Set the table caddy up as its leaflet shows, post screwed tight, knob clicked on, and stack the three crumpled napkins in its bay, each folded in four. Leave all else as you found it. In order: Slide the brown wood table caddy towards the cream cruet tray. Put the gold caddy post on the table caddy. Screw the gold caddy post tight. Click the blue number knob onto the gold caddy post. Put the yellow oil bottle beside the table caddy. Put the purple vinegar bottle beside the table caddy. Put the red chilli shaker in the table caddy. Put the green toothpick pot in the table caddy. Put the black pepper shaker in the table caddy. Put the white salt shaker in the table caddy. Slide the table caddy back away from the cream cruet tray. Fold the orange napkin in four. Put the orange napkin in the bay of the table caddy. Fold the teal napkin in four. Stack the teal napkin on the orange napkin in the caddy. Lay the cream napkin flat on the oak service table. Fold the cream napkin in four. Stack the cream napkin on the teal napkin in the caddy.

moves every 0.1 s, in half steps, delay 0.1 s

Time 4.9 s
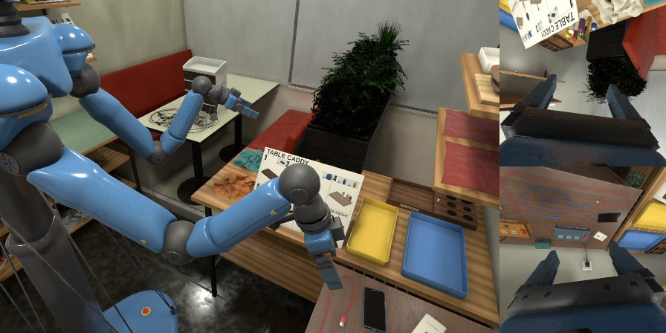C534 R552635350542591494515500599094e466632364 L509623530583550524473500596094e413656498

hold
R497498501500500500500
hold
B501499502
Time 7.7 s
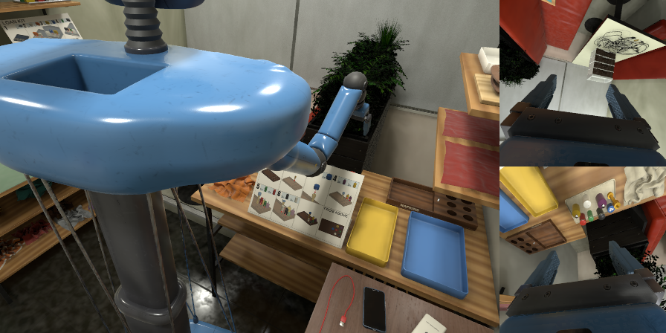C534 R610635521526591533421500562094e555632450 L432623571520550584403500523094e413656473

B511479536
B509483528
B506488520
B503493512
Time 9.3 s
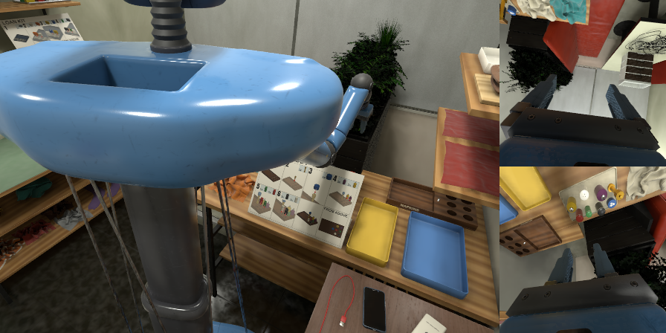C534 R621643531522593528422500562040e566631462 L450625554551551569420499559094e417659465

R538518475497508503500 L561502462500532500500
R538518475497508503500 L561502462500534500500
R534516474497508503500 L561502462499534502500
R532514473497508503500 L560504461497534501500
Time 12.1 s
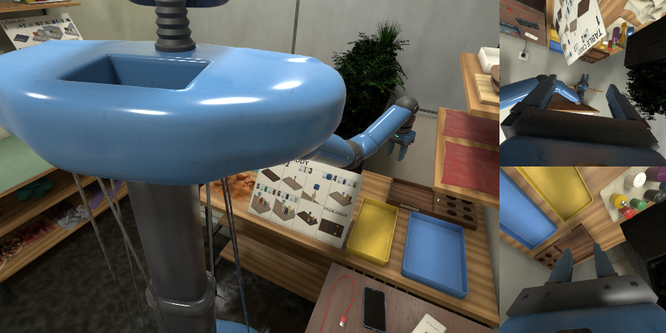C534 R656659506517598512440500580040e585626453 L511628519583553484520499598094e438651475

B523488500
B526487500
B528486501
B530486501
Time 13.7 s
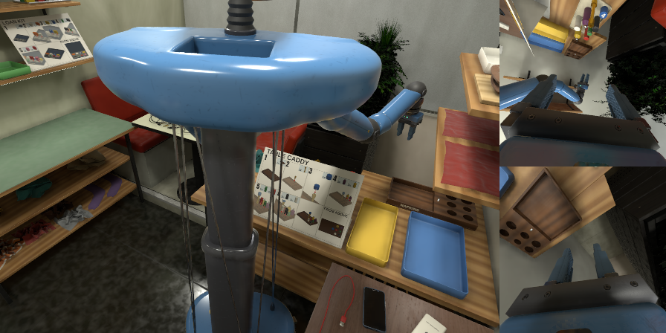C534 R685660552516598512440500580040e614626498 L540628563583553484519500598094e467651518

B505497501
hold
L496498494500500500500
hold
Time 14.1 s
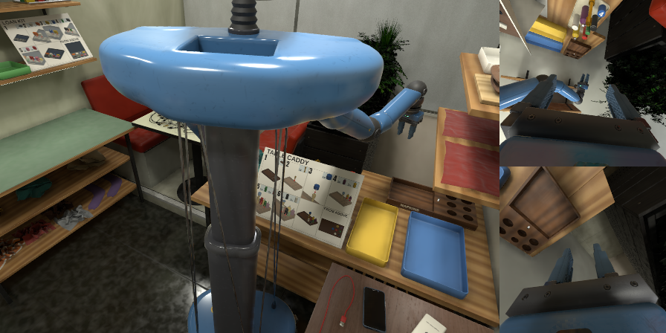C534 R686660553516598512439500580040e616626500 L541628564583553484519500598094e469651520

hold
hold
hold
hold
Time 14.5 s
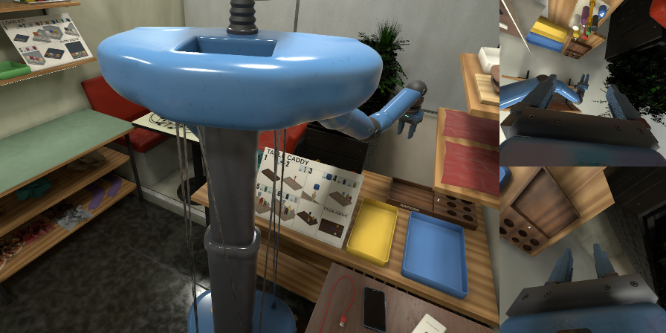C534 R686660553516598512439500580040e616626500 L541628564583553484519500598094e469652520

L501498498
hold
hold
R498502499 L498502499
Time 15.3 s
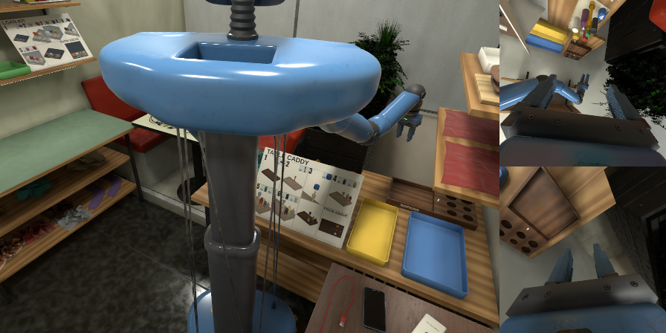C534 R686665553516598512439500580040e616630500 L541633564583553484519500598094e469655520

R500546500e498542499 L500546500e499542497
R500540500e500540500 L500540500e500540500
R500536500e500540500 L500536500e501538503
R500530500e502538501 L500530500e503536505
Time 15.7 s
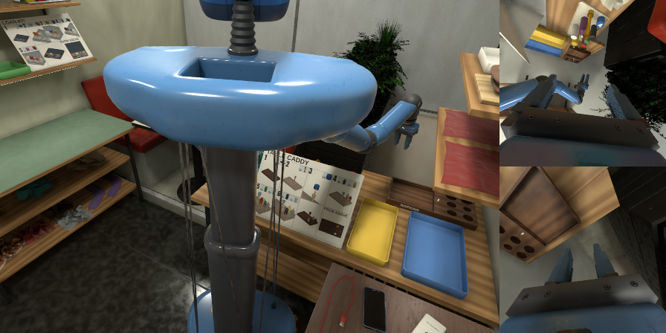C534 R686675553516598512439500580040e616639500 L541643564583553484519500598094e469664519

R500518500e502528501 L500518500e502526507
hold
L499498497
R499498497
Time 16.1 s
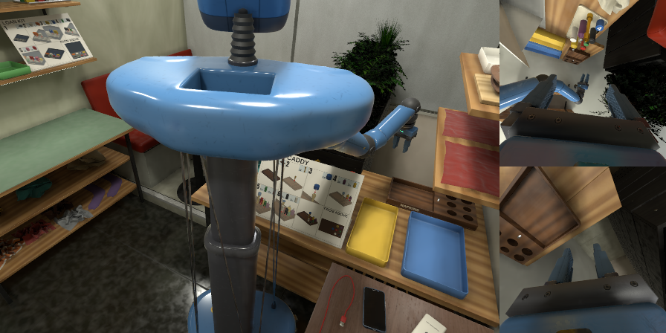C534 R686679554516598512439500580040e616644500 L541646564583553484519500598094e469670520

hold
hold
R500514500497492501500
R497538501497478503500
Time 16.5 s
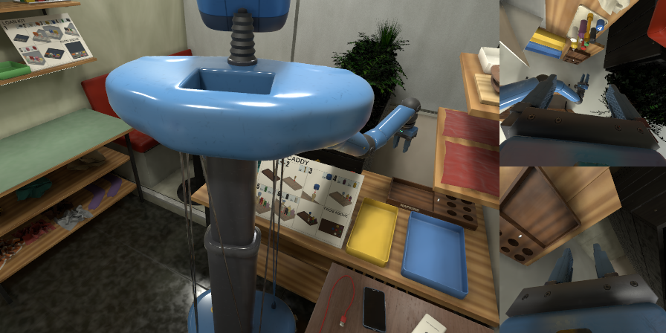C534 R686680553516598512438500578040e616644500 L541646564583553484519500598094e469670520

R498552499495470503500
R500552494495468503500 L500500500
R499550489495468503500
R500548487495468503500
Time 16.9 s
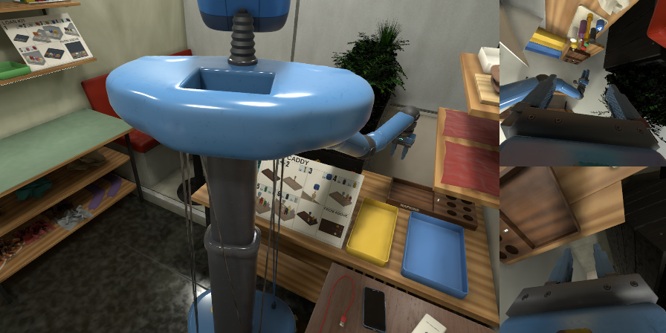C534 R686690553511599512423501563040e616645499 L541647564583553484519500598094e469670520

R502546488494468504500
R503542484494468504500
R502538482495468503500
R503532478495468503500
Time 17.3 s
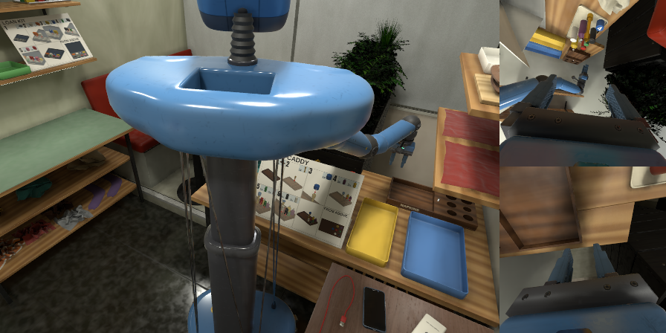C534 R687701549505599509408501539040e618644498 L541647564583553484519500598094e469670520

R504526476495468503500
R505522474495468503500
R505518472495468503500
R508512471496468501500
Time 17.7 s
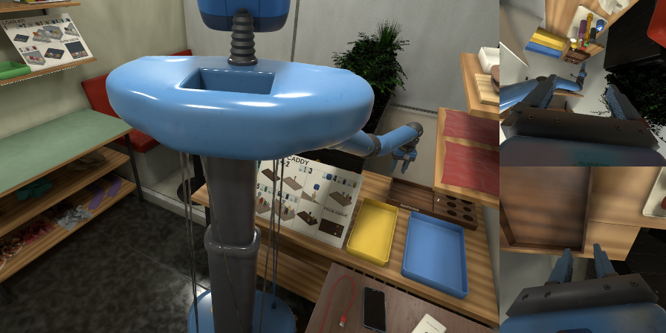C534 R687706544501600506402500518040e620642497 L541647564583553484519500598094e469670520

R513508468496468499500
R515508467498468499500
R519506462498468499500
R521504456498468499500
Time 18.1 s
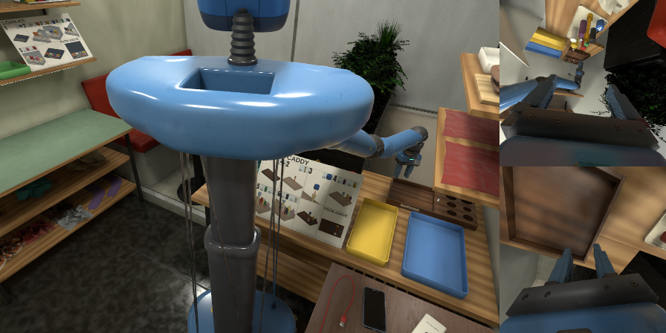C534 R690708537500600504400500493040e622642494 L541647564583553484519500598094e469670520

R522502455500468500500
R523502451500468500500
R524502447499468497500
R525502445499468497500
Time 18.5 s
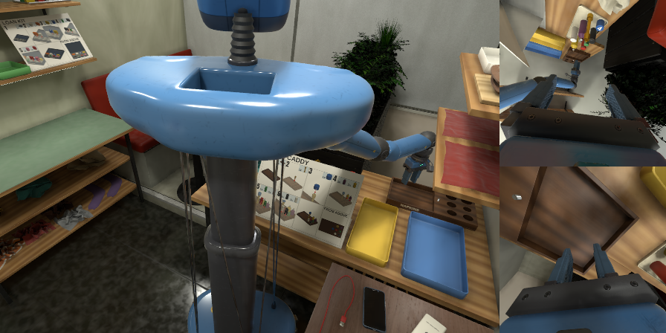C534 R696709525500600503406501466040e625642488 L541647564583553484519500598094e469670520

R520504446498468499500
R520504446498468499500
R520504446498468499500
R519504445498466499500
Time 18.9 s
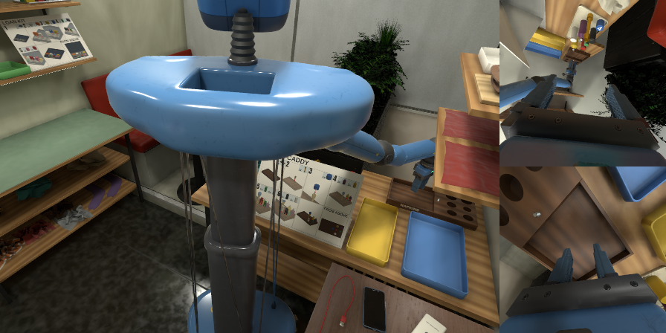C534 R701710515500600502416501446040e627642484 L541647564583553484519500598094e469670520

R516504446498466499500
R515506450498468499500
R513508454498468499500
R510510457498468499500
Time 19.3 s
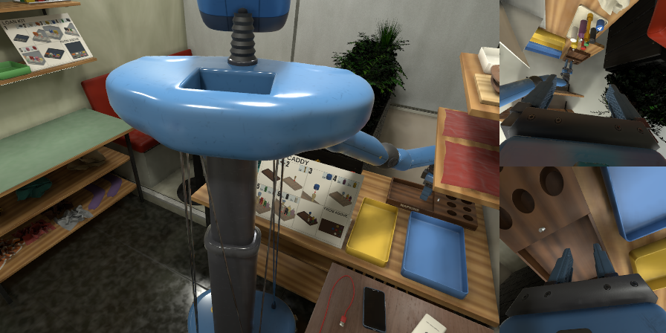C534 R704711503499600501432500427040e629642478 L541647564583553484519500598094e469670520

R506520464499470497500
R498536468499474497500
R491550476500482500500
R485558487500490500500
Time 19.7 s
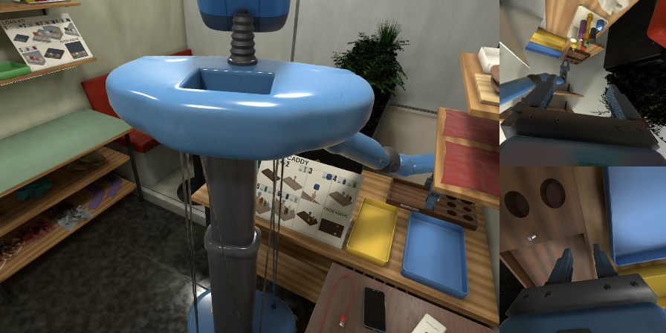C534 R705717495500600500449500414040e629644474 L541647564583553484519500598094e469670520

R489544494
R494520498
hold
hold
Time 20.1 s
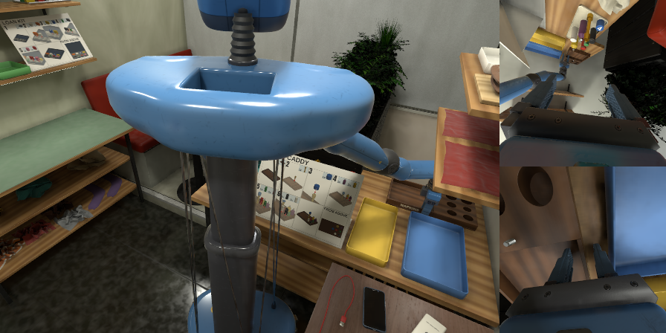C534 R703725494500600500452500412040e628645474 L541647564583553484519500598094e469670520

hold
R500500500500500500460
hold
hold
hold
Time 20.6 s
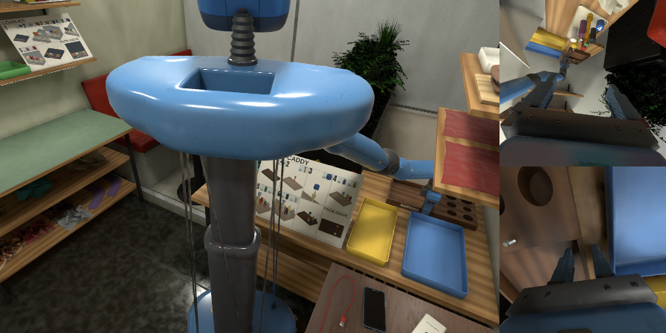C534 R703725494500600500452500412028e629645474 L541647564583553484519500598094e469670520

hold
R500498500
hold
hold
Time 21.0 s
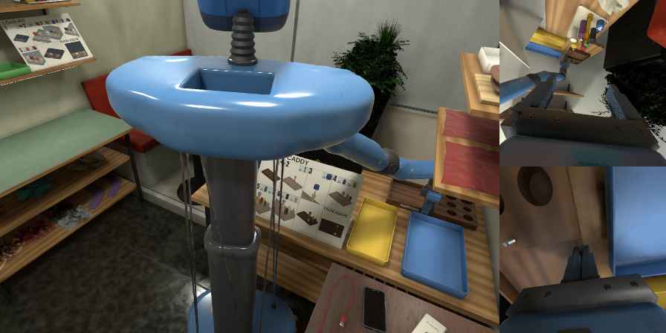C534 R703725494500600500452500412007e629645474 L541647564583553484519500598094e469670520

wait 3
R500496500
hold
hold
R499496504
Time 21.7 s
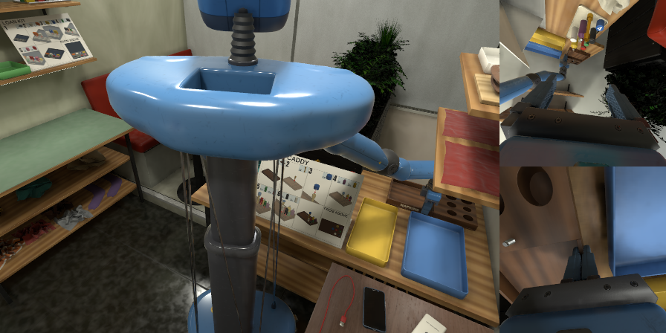C534 R703725494500600500452500412007e628645474 L541647564583553484519500598094e469670520

R497496508
R497496509
R497496509
R496496511500500500500
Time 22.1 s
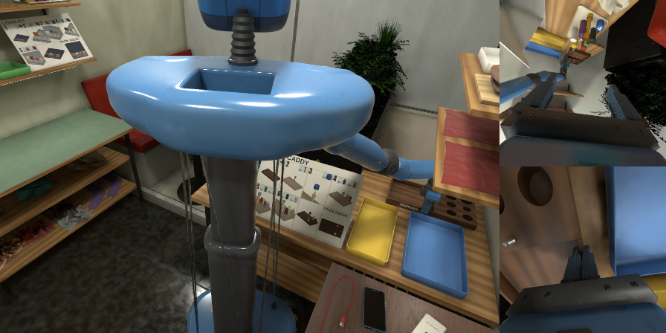C534 R703725495500600500451500413007e628646474 L541647564583553484519500598094e469670520

R496496513
hold
R498496506
hold
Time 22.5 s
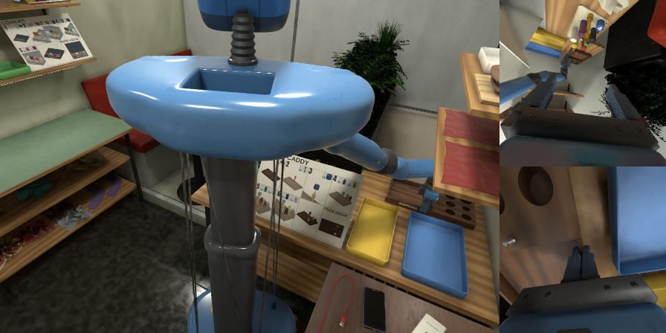C534 R702725496501600499449500414007e628646475 L541647564583553484519500598094e469670520

hold
R495496515502500501500
R491496527502502501500
R489496534502504501500
R488496536501504503500
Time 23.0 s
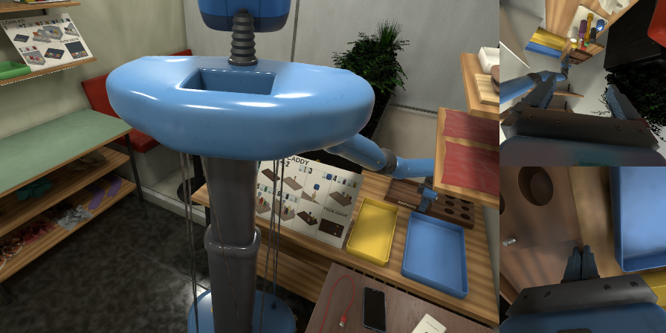C534 R702725499501600499447500415007e627646476 L541646564583553484519500598094e469670520

R489496534501504503500
R487496533502504501500
R485496533502504501500
R485496533502504501500
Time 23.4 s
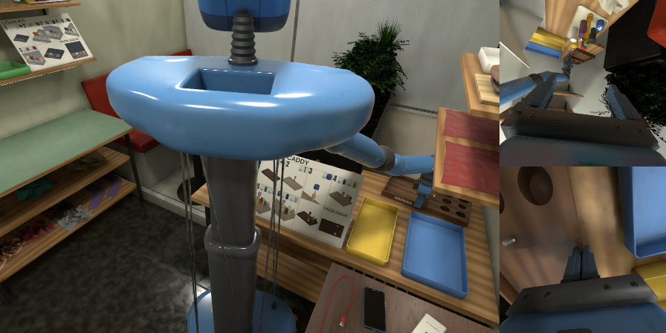C534 R700725505501600499441500420007e626646479 L541647564583553484519500598094e469670520

R485496533502506501500
R485496533502508501500
R485496533502510501500
R485496531502510501500
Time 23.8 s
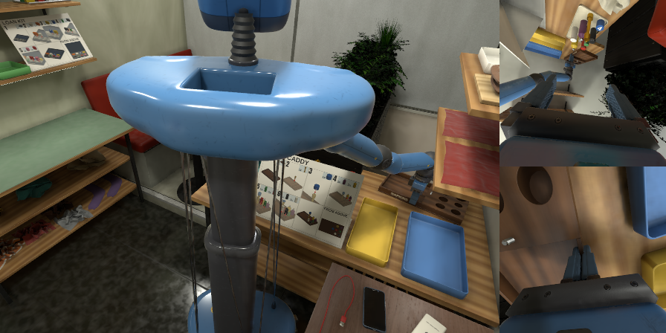C534 R697725512501600499434500425007e625646483 L541647564583553484519500598094e469670520

R483496530502512501500
R483496530502512501500
R482494528502514501500
R482494528502516501500
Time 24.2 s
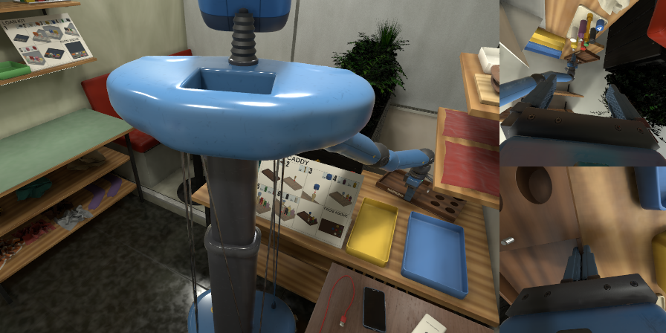C534 R694725518500600499428500431007e624645486 L541647564583553484519500598094e469670520

R485494527502516501500
R485494527502518501500
R485494527503518499500
R483494526501520498500
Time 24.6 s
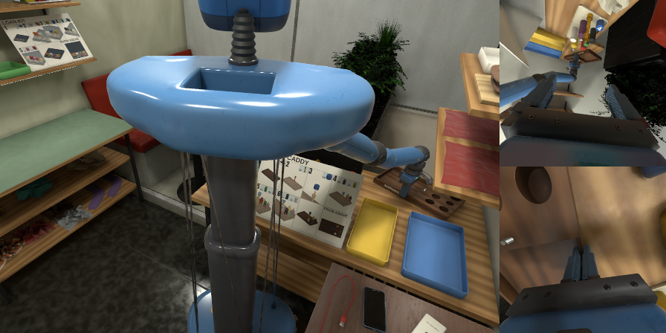C534 R691725524500600500420499440007e623645489 L541647564583553484519500598094e469670520

R483494526501520498500
R485494527501522498500
R485494527501522498500
R485494525501522498500
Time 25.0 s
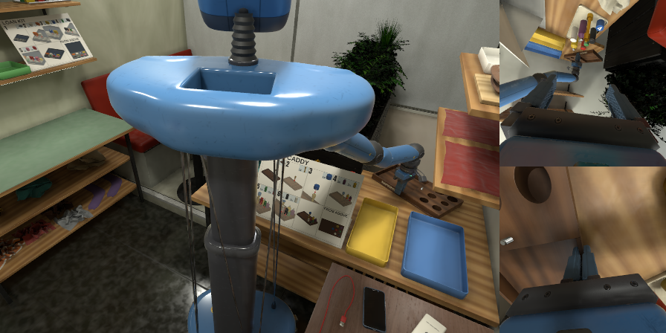C534 R688725529500600500413500451007e620646491 L541647564583553484519500598094e469670520

R483494526501522498500
R485494525501522498500
R491494514501514498500
hold
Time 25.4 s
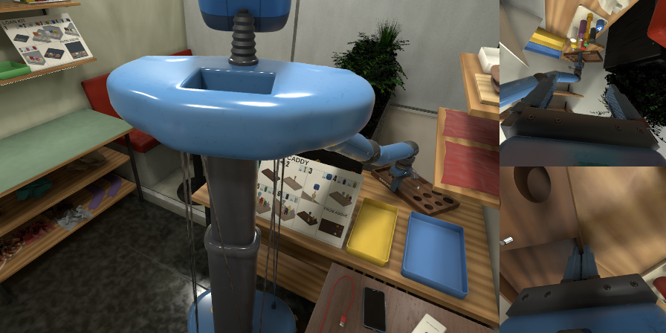C534 R685726535500600500407500464007e619647494 L542647564583553484519500598094e469670520

hold
hold
R496494507501508498500
R491494514501514498500
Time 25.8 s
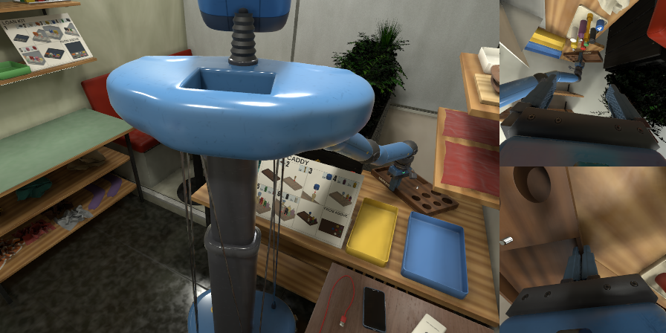C534 R684725535500600500406500466007e619647494 L541647564583553484519500598094e469670520

R488492517498518499500
R486492516498518499500
R486494516501518498500
R488494517501518496500
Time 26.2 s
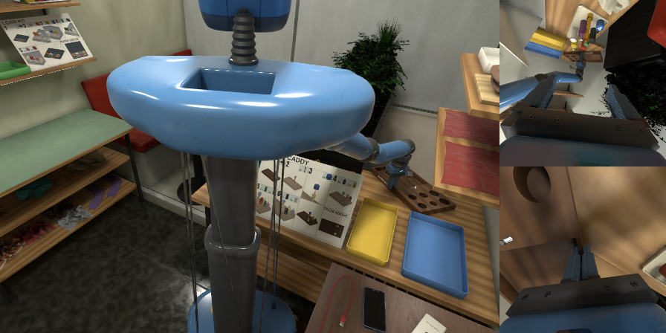C534 R682725539499600500403499475007e618646496 L542647564583553484519500598094e469670520

R489494515499518497500
R489494515499518497500
R489494515499518497500
R488494517499518497500
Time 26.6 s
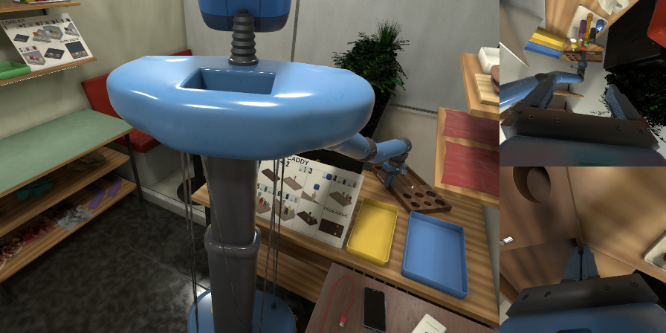C534 R679725542499600500401499486007e616647497 L542647564583553484519500598094e469670520

R486494516499518497500
R487492515499518497500
R487492513499518497500
R487492515501518498500
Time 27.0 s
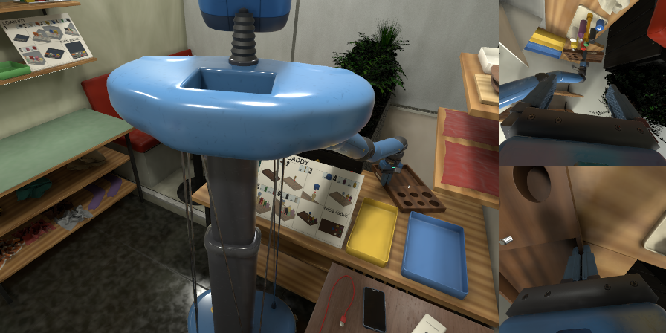C534 R676725546499600500400499499007e615647499 L542647564583553484519500598094e469670520

R487494515499518497500
R487494515499518497500
R487494515499518497500
R487494515499518497500
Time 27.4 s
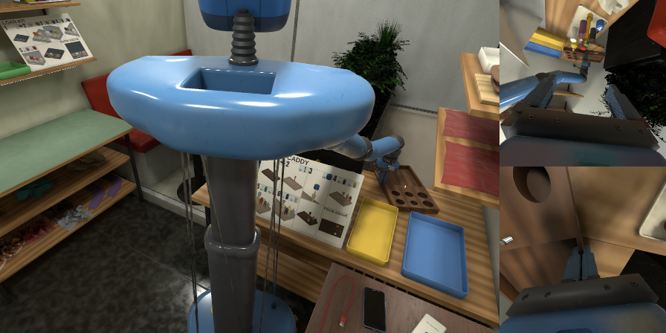C534 R674725549499600501400499510007e614647500 L542647564583553484519500598094e469670520

R485494512499520497500
R485492512498520499500
R485492514498520499500
R485494514498518499500
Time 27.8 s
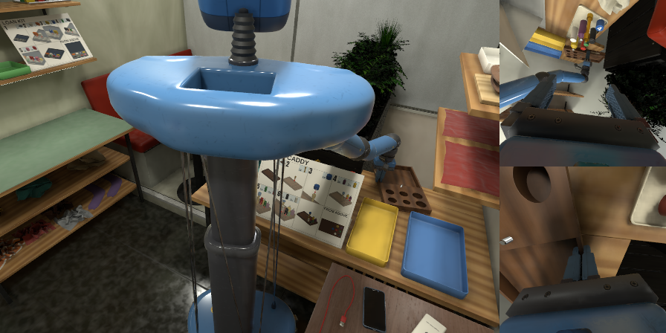C534 R671725553499600501403499523007e612647502 L542647564583553484519500598094e469670520

R485494512496520499500
R484494511498520499500
R483494513498520499500
R483494513498520499500
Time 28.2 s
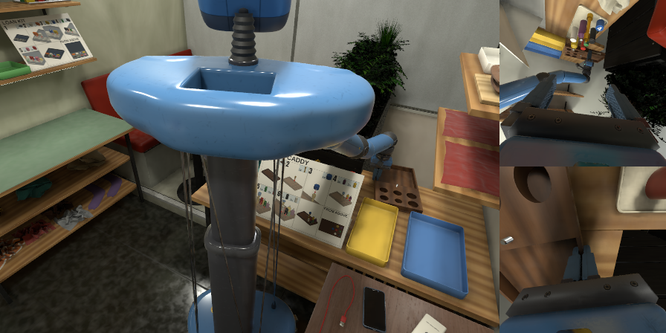C534 R669725556500600501406500535007e610648504 L542647564583553484519500598094e469670520

R484494511498522499500
R484494509498520499500
R487494506498514499500
hold
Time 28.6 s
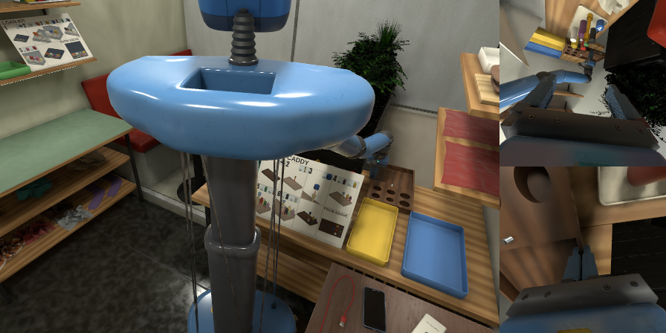C534 R666725559500600501411500546007e608648505 L542647564583553484519500598094e469670520

hold
hold
R499494497498504499537
hold
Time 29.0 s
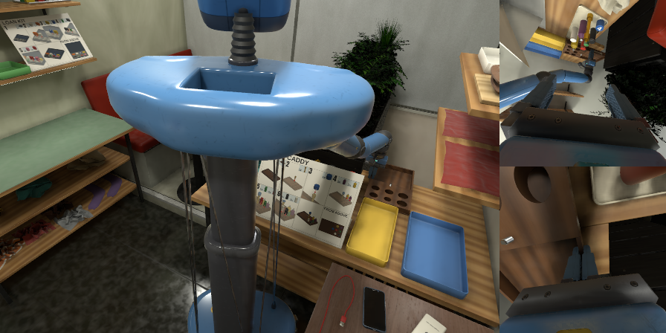C534 R665725559500600501412500547007e608648505 L541647564583553484519500598094e469670520

hold
hold
hold
hold
